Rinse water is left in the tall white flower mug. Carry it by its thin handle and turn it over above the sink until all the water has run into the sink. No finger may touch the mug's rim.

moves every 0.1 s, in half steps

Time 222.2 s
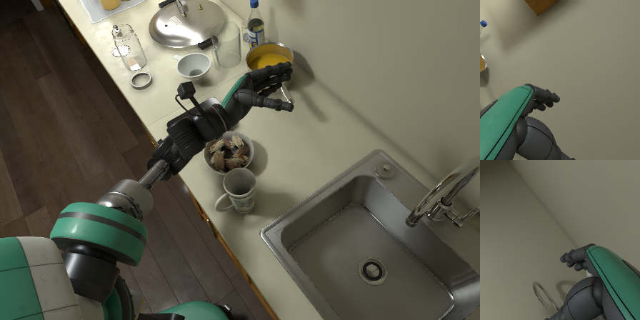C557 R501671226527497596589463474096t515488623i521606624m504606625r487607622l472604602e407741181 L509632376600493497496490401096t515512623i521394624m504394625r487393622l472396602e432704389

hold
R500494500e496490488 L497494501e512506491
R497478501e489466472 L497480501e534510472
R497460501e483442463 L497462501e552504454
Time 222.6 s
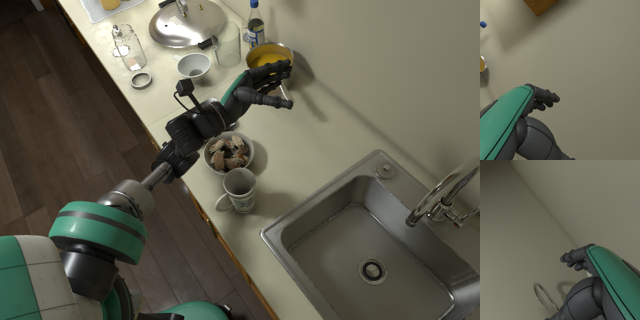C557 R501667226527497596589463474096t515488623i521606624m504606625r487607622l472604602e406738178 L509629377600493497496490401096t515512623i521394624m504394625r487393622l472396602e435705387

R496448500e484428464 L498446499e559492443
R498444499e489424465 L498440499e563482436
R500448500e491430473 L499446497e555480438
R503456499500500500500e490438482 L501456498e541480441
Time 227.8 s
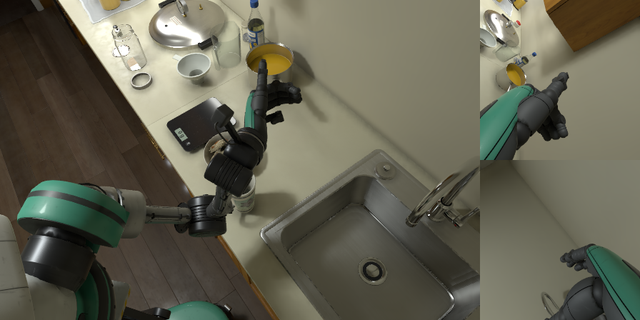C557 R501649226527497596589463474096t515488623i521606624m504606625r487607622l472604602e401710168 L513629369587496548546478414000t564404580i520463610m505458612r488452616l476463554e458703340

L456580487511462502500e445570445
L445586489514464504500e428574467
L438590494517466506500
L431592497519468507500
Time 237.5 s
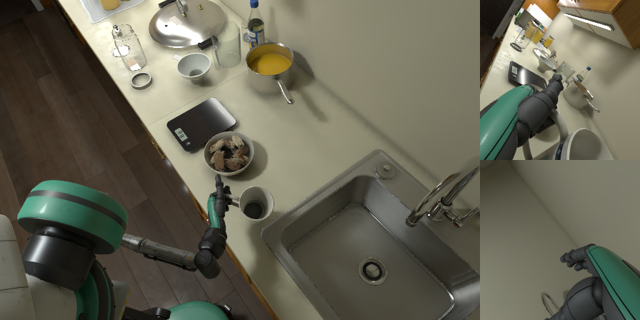C557 R501649226527497596589463474096t515488623i521606624m504606625r487607622l472604602e401710168 L478720367576517563562508422000t554400578i522454562m505450564r488452580l471455554e380726341

L553492498499540502500i501499497m500499497r500502497l500500499
L560488495499540506500i500499497m500499497r500501497
L565486494500540512500r500501497l500500499e514488546
L568484493500536519500i500499497m500499497r500501497e526492545
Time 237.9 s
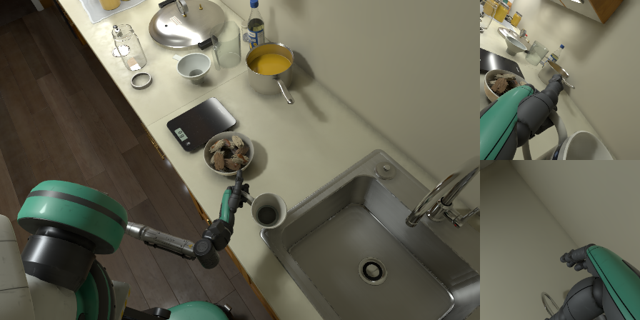C557 R501649226527497596589463474096t515488623i521606624m504606625r487607622l472604602e401710168 L492719365589523540538511408000t554400578i522454560m505451563r488453578l471455553e381724350

L569484491502534523500i501499497m500499497r500501497
L569482491505530526500m500499497r500501497l500500499
L566482489505528529500i501499497m500499497r500501497
L564482488508526533500m500499497r500501497e558496529
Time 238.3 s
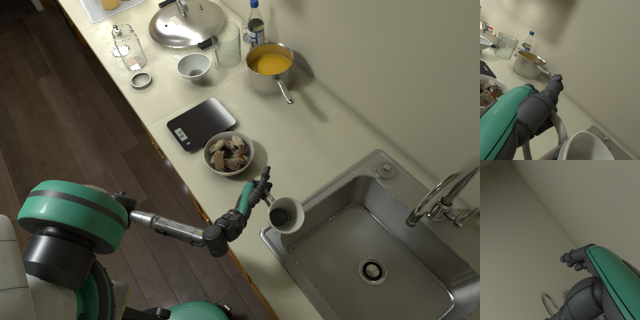C557 R501649226527498596589463474096t515488623i521606624m504606625r487607622l472604602e401710168 L506717362589539522516519403000t554400578i522455557m505452561r488454577l471455552e389723356

L563484485509524534500m500499497r500501497l499500499e565494528
L563486485510524532500m500499497r500501497e570492524
L564488484512522531500m500499497r500501496e570492520
L563490482513522532500m500499497e572490517
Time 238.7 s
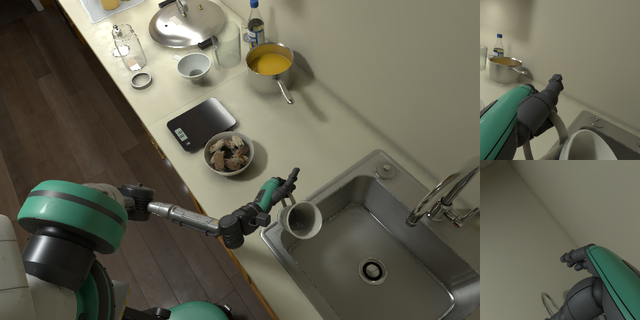C557 R501649226527498596589463474096t515488623i521606624m504606625r487607622l472604602e401710168 L519716359581557513495529404000t554400578i523455557m505452560r488455576l470456551e403722361

L561490481515522533500m500499497r500501496l500500499e574486513
L558492479518520532500m500499497e574484510
L556492478518520532500m500499497e574480506
L553494479518518532500m500499497r500501496l500500499e570480501
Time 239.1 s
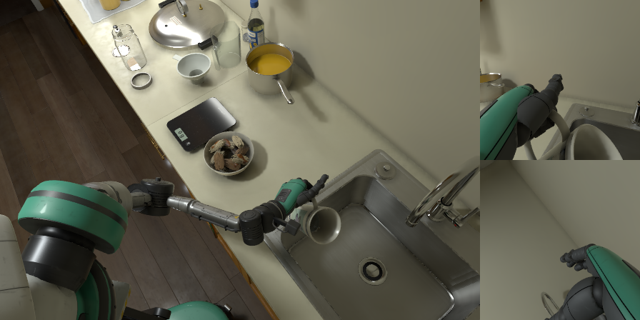C557 R501649226527498596589463474096t515488623i521606624m504606625r487607622l472604602e401710168 L531716355568573510474537411000t554400578i523455556m505453559r488456576l471456551e417719363

L549496478519518530500m500499497e567478499
L545498476521516530500m500499497
L540498478523516531500i500498499m500499497l500500499
L533498481523514528500m500499497r500501496
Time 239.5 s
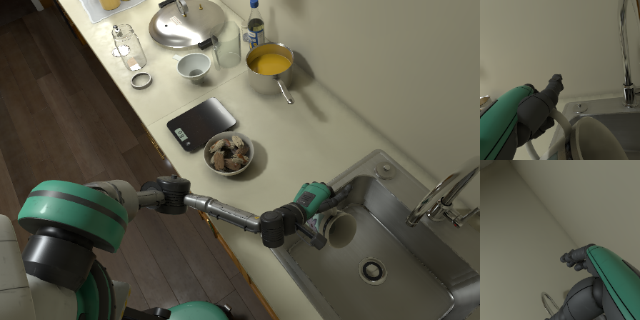C557 R501649226527497596589463474096t515488623i521606624m504606625r487607622l472604602e401710168 L539716350553584515456542421000t554400578i523454556m505454557r488457575l471456550e430715362

L525500483523512528500m500499497
L517500484522510525500m500499497l500499499
L514500485522508525500m500499497r500501496
L511502486521508523500
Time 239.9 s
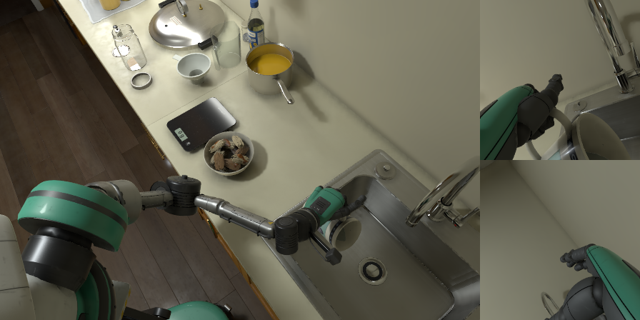C557 R501649226527498596589463474096t515488623i521606624m504606625r487607622l472604602e401710168 L543718348538589526443545431000t554400578i523454556m505455555r488458574l471456549e439712360

L511502486521506523500m500499497
L508502486521504523500r500501496l499500499
L508502486522502525500
L510504487522502525500
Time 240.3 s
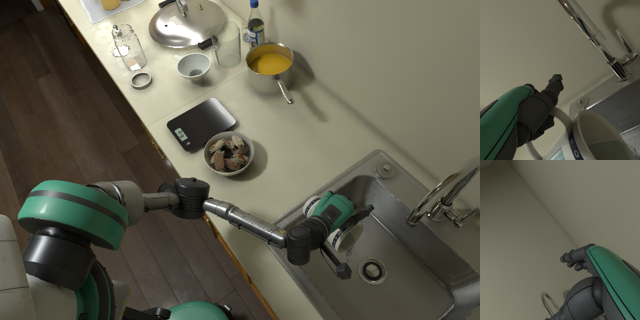C557 R501649226527498596589463474096t515488623i521606624m504606625r487607622l472604602e401710168 L545719346524589539433544440000t554400578i523454556m505455554r488459573l470457548e445709356

L510504487523502524500m500498498l500499499
L509504489523500524500r500500496
L507506488523500524500
L509506489523500524500r500500496
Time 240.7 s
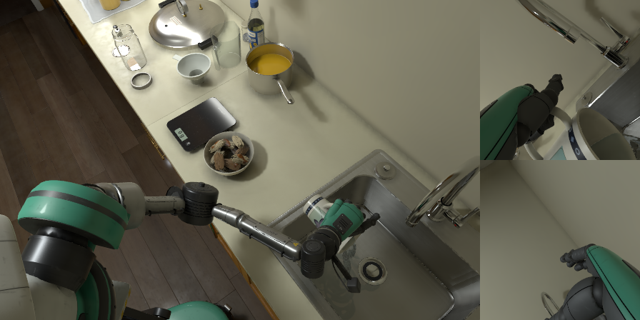C557 R501649226527498596589463474096t515488623i521606624m504606625r487607622l472604602e401710168 L546721344510584553426542447000t554400578i523454555m505455554r488460572l471457548e451706351

L509508489523500524500l500499499
L509506489525500525500r500500496
L506504490523500524500
L504500493517500515500r500500496
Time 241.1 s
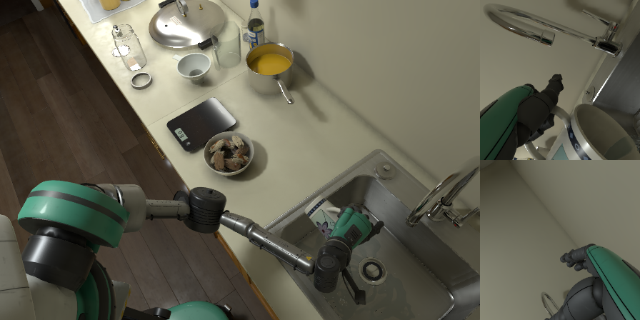C557 R501649226527497596589463474096t515488623i521606624m504606625r487607622l472604602e401710168 L548722343497575566420537454000t554400578i523454556m505455554r489460571l471457547e456703345

Ll500499499e508490498
Lr500500496
hold
Lr500500496
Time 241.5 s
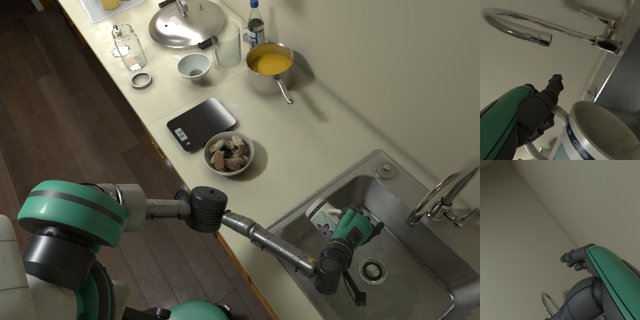C557 R501649226527498596589463474096t515488623i521606624m504606625r487607622l472604602e401710168 L548722343497574567419538455000t554400578i523454556m505455554r489461570l471457547e458702345

hold
Lr499500496l500499499
L501496498501500503500
L502498497510500511500r500500496
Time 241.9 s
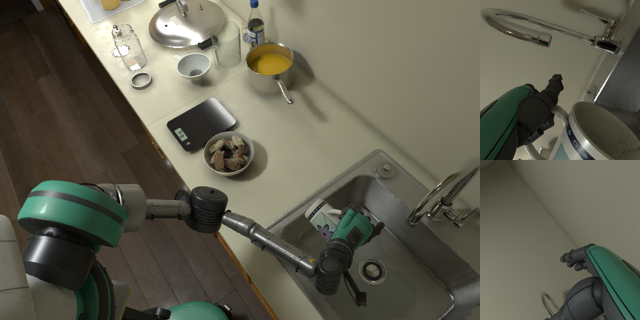C557 R501649226527497596589463474096t515488623i521606624m504606625r487607622l472604602e401710168 L548722343496574568419537455000t554400578i523454556m505455554r488462569l471457546e458702345

L504498493520500522500r500500496
L506500490527500529500
L508498491529500530500t502500500l499499499
L507498493529500530500t505502501r499500496
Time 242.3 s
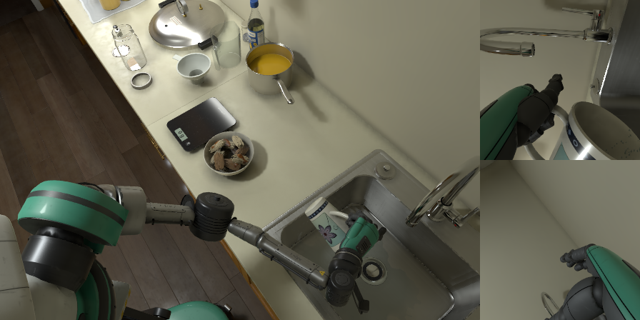C557 R501649226527497596589463474096t515488623i521606624m504606625r487607622l472604602e401710168 L549722341483558580413529461000t555401578i523454556m505455554r489462568l471457546e462699338

L503496495530500528500t508503501
L502498497529500530500t508504502r500500496
L501500498529500530500l500499499
L501502498529500530500r500500496
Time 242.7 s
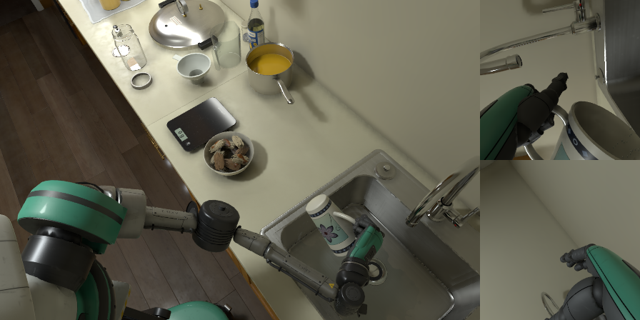C557 R501649226527498596589463474096t515488623i521606624m504606625r487607622l472604602e401710168 L549721341473536589408518466000t564404580i523454556m505455553r489463568l470457545e465695331

L499504497530500528500
L498508499528500527500r499500496l500499499
L497510501525502528500i500498499
L496510502523502524500r499500496
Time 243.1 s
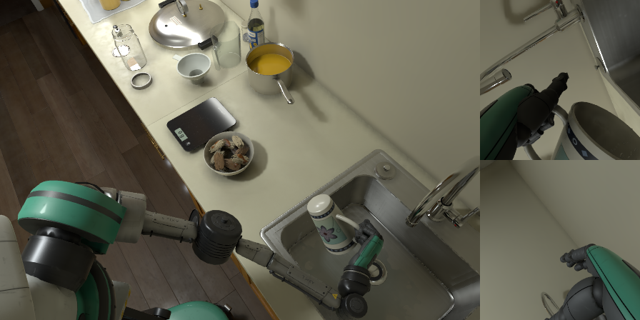C557 R501649226527497596589463474096t515488623i521606624m504606625r487607622l472604602e401710168 L549722342469512594405506469000t564405580i523454556m505455553r489463567l471458545e467693323

L498510503519500519500l500499499
L499506502511500512500
hold
Lr500500496
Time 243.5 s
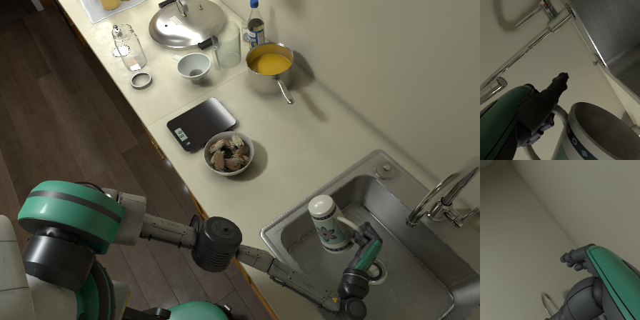C557 R501649226527497596589463474096t515488623i521606624m504606625r487607622l472604602e401710168 L548723342469503595405502469000t564405580i523454556m505455553r489464566l471458544e467693319

hold
hold
Lr499500496l500499499
hold
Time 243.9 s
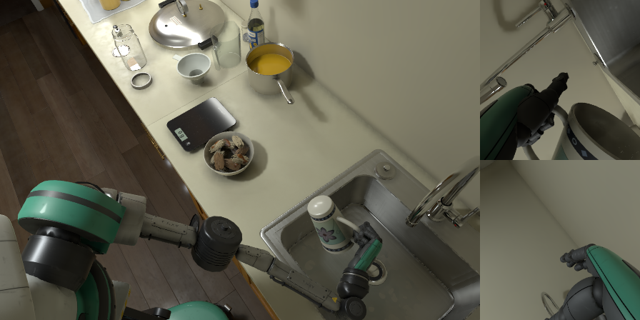C557 R501649226527497596589463474096t515488623i521606624m504606625r487607622l472604602e401710168 L548723342469503595405502469000t564405580i523454556m505455553r489464566l471458544e467693319

hold
hold
hold
hold
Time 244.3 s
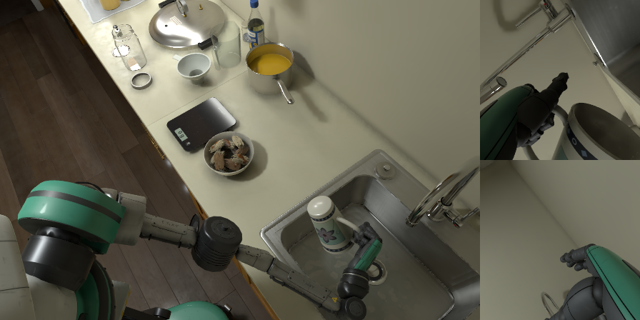C557 R501649226527497596589463474096t515488623i521606624m504606625r487607622l472604602e401710168 L548723342469504595405502469000t564405580i523454556m505455553r489464566l471458544e467693319

hold
hold
hold
hold
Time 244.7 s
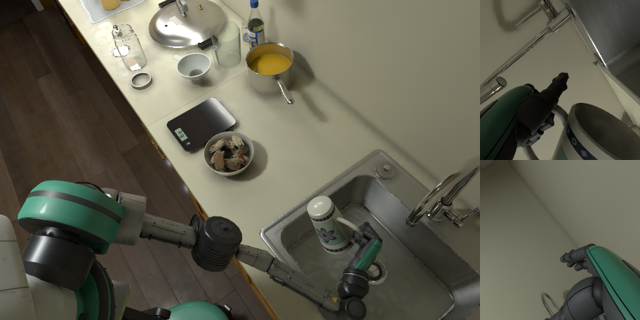C557 R501649226527497596589463474096t515488623i521606624m504606625r487607622l472604602e401710168 L548723342469504595405502469000t564405580i523454556m505455553r489464566l471458544e467693319

hold
hold
hold
hold
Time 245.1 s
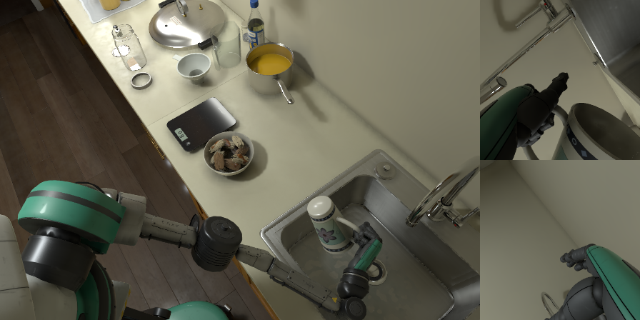C557 R501649226527497596589463474096t515488623i521606624m504606625r487607622l472604602e401710168 L548723342469504595405502469000t564405580i523454556m505455553r489464566l471458544e467693319

hold
hold
hold
hold
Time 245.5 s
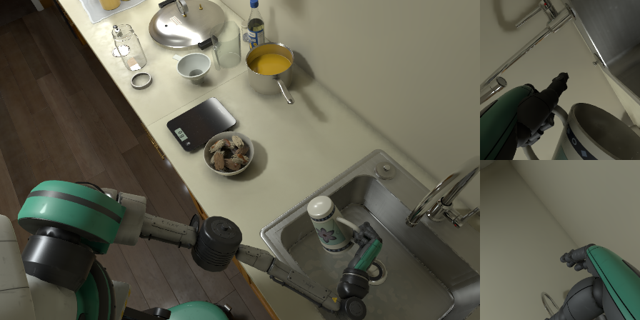C557 R501649226527497596589463474096t515488623i521606624m504606625r487607622l472604602e401710168 L548723342469504595405502469000t564405580i523454556m505455553r489464566l471458544e467693319

hold
hold
hold
hold
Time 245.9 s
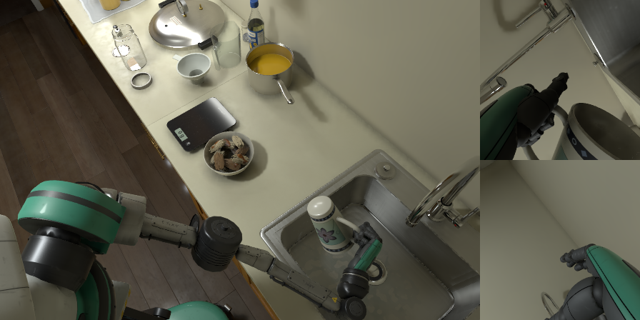C557 R501649226527497596589463474096t515488623i521606624m504606625r487607622l472604602e401710168 L548723342469504595405502469000t564405580i523454556m505455553r489464566l471458544e467693319

hold
hold
hold
hold
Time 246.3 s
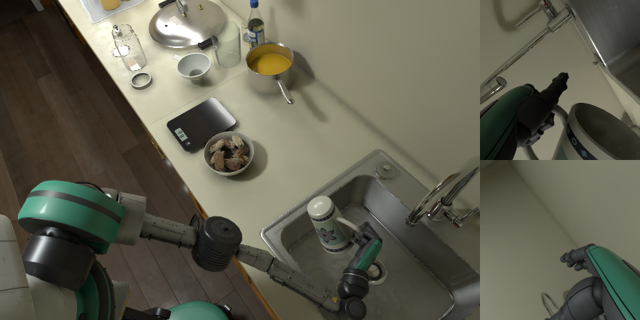C557 R501649226527497596589463474096t515488623i521606624m504606625r487607622l472604602e401710168 L548723342469504595405502469000t564405580i523454556m505455553r489464566l471458544e467693319

hold
hold
hold
hold
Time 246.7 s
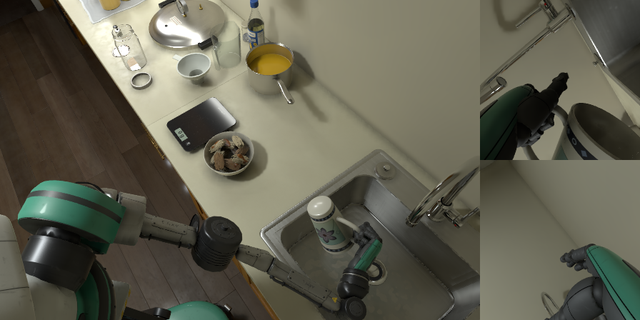C557 R501649226527497596589463474096t515488623i521606624m504606625r487607622l472604602e401710168 L548723342469504595405502469000t564405580i523454556m505455553r489464566l471458544e467693319

hold
hold
hold
hold
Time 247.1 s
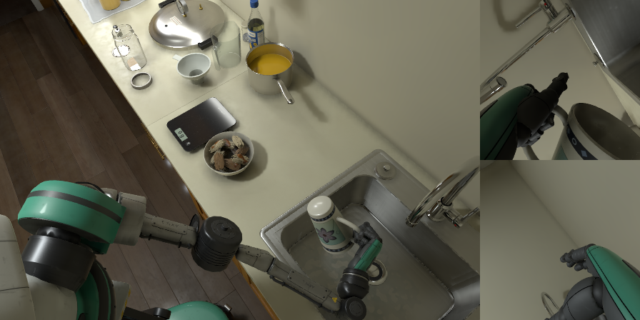C557 R501649226527497596589463474096t515488623i521606624m504606625r487607622l472604602e401710168 L548723342469504595405502469000t564405580i523454556m505455553r489464566l471458544e467693319

hold
hold
hold
hold
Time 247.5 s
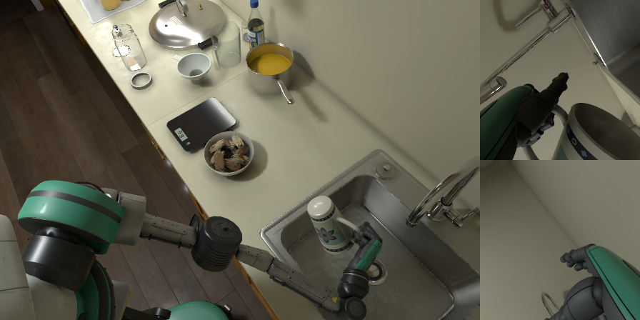C557 R501649226527497596589463474096t515488623i521606624m504606625r487607622l472604602e401710168 L548723342469504595405502469000t564405580i523454556m505455553r489464566l471458544e467693319

hold
hold
hold
hold
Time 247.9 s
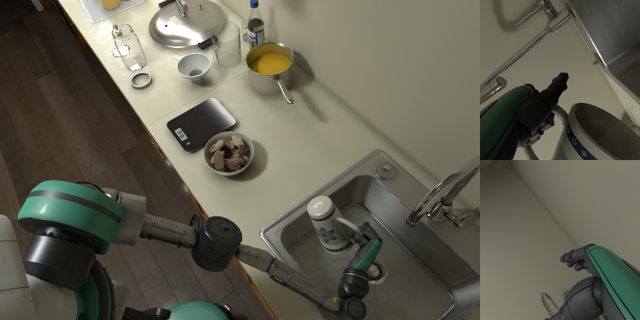C557 R501649226527497596589463474096t515488623i521606624m504606625r487607622l472604602e401710168 L548723342469504595405502469000t564405580i523454556m505455553r489464566l471458544e467693319

hold
hold
hold
hold
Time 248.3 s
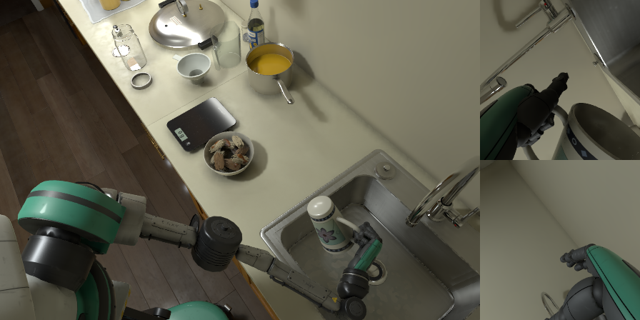C557 R501649226527497596589463474096t515488623i521606624m504606625r487607622l472604602e401710168 L548723342469504595405502469000t564405580i523454556m505455553r489464566l471458544e467693319

hold
hold
hold
hold
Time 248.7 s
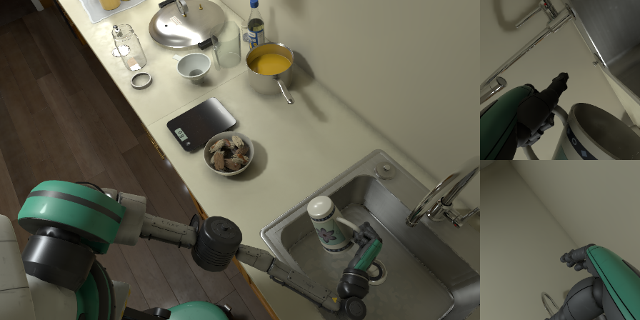C557 R501649226527497596589463474096t515488623i521606624m504606625r487607622l472604602e401710168 L548723342469504595405502469000t564405580i523454556m505455553r489464566l471458544e467693319

hold
hold
hold
hold
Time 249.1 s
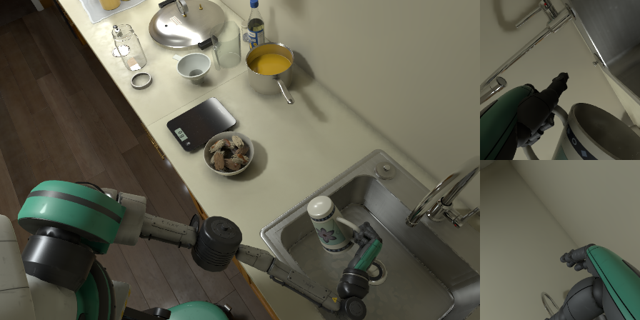C557 R501649226527497596589463474096t515488623i521606624m504606625r487607622l472604602e401710168 L548723342469504595405502469000t564405580i523454556m505455553r489464566l471458544e467693319

hold
hold
hold
hold
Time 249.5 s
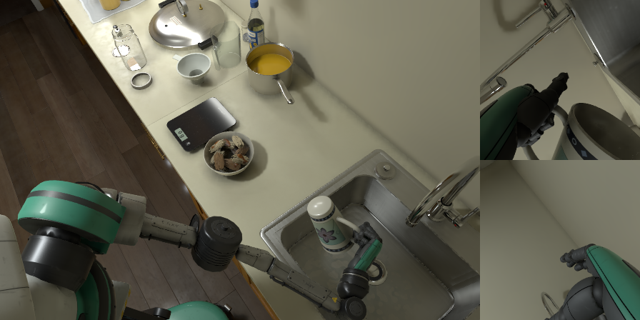C557 R501649226527497596589463474096t515488623i521606624m504606625r487607622l472604602e401710168 L548723342469504595405502469000t564405580i523454556m505455553r489464566l471458544e467693319

hold
hold
L499490497489500491500
L502484497478500479500
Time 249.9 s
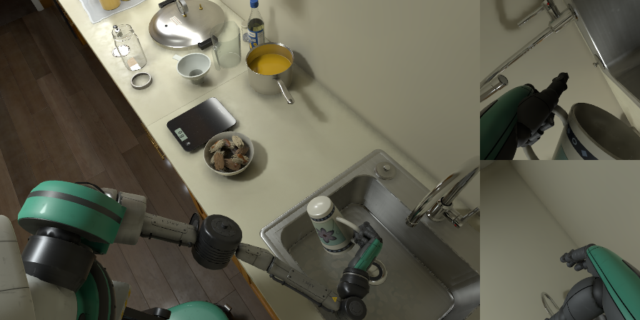C557 R501649226527497596589463474096t515488623i521606624m504606625r487607622l472604602e401710168 L548723341469509595405505469000t564405580i523454556m505455553r489464566l471458544e467693320

L501482498470500472500
L500484500470500472500
L498488499469500474500
L498490499472500473500
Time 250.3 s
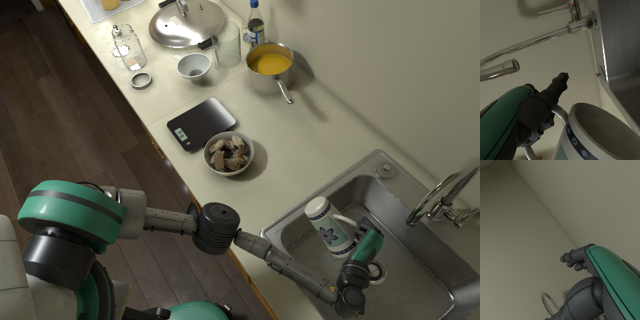C557 R501649226527497596589463474096t515488623i521606624m504606625r487607622l472604602e401710168 L549721341474535590407517467000t564405580i523454556m505455553r489464566l471458544e466695329

L496494502472498473500
L496496502474498474500
L496496502482500484500
hold
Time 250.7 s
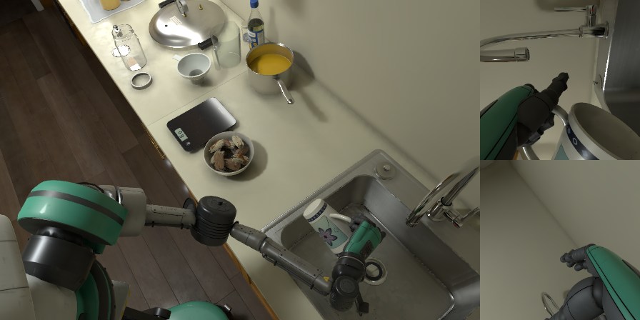C557 R501649226527497596589463474096t515488623i521606624m504606625r487607622l472604602e401710168 L549721341481552583411526463000t564405580i523454556m505455553r489464566l471458544e463698335

hold
hold
hold
hold
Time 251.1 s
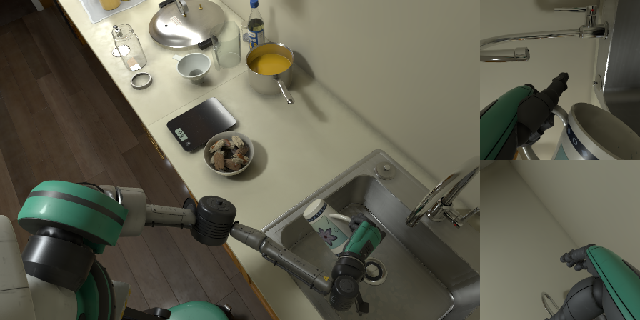C557 R501649226527497596589463474096t515488623i521606624m504606625r487607622l472604602e401710168 L549721341480552583411526463000t564405580i523454556m505455553r489464566l471458544e463698335

hold
hold
hold
hold
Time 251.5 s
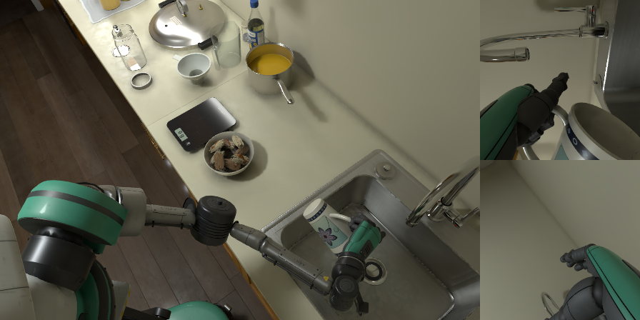C557 R501649226527497596589463474096t515488623i521606624m504606625r487607622l472604602e401710168 L549721341480552583411526463000t564405580i523454556m505455553r489464566l471458544e463698335

hold
hold
L497496501487500490500
L493496503478500479500
